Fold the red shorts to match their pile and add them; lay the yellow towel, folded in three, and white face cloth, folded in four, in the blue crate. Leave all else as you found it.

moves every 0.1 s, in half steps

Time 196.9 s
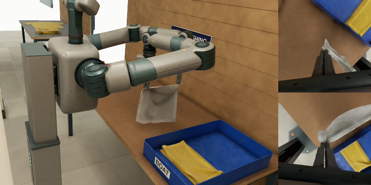C524 R520629564500600499596500472004e567560495 L569629591500600500472500404002e498568638

R497538494 L499538496
R497534496 L498534498500500498500
R496528503 L496528501
R493526507e503514506 L493524507
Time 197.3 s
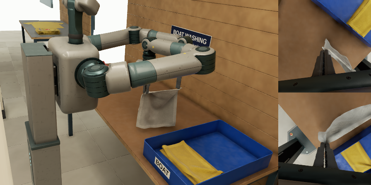C524 R520635564500600499596500472004e569565496 L569636591500600500472500404002e498571638

R489522516 L489522516
R482520526 L483520528
R476516535 L478518536
R475516541502502502500 L475516541
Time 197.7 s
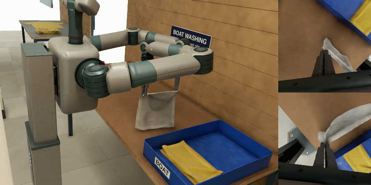C524 R518640568500600499596500472004e568566501 L567640595500600500472500404002e495574643

R475514543 L475514541
R477514539 L475514539
R476514537500500500500 L476512537
R476514535 L476512535e478504526
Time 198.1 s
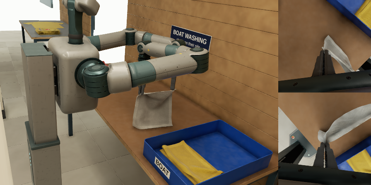C524 R514642575500600500596500472004e566569509 L563643602500600500472500404002e490576649

R478512536 L478512534
R478510534 L478510534
R478510534 L478510534
R478510534 L478510534
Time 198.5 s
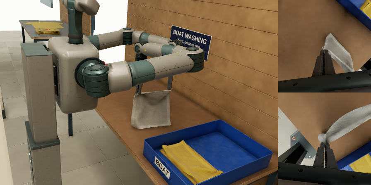C524 R510645582500600499596500472004e563570517 L559645609500600500472500404002e486576654

R478510534 L478510534
R480512534 L480510534
R479512532 L479512532
R481514530 L481514530
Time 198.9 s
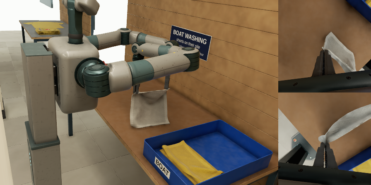C524 R506647589500600499596500472004e560572524 L555647616500600499472500404002e481578659

R481516530 L481516528502500500500
R481518528e485512529 L483518528
R483520528e483508529 L483520528
R482520526e485512527 L483522528
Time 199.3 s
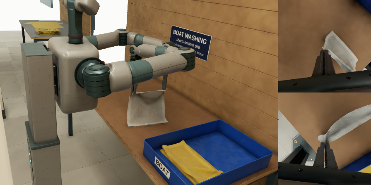C524 R503651594500600499596500472004e557574530 L552651621501600500472500404002e477580662

R482522526 L480522526
R482524526 L482524526
R484526525 L482526526e484512513
R484528525 L484526525
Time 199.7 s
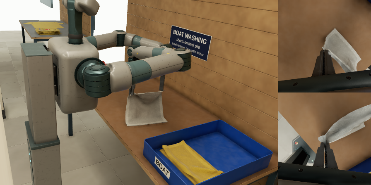C524 R500655600500600499596500472004e554577535 L549656627500600500472500404002e473583666

R484528523 L486526523
R484530523 L484530523
R484530523 L484532523
R486532523 L485532521
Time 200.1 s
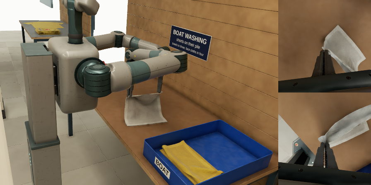C524 R498661604500600499596500472004e551581540 L547661631500600500472500404002e470586668

R487532519 L487530519
R489528516 L489528516
R490522512 L490522512
R494516509 L494516509
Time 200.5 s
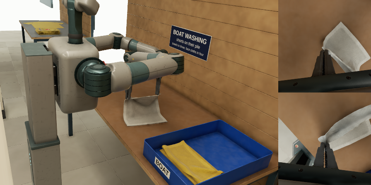C524 R496667608500600500596500472004e548585543 L545667635500600500472500404002e467589670

R494510503 L495508505
hold
hold
hold
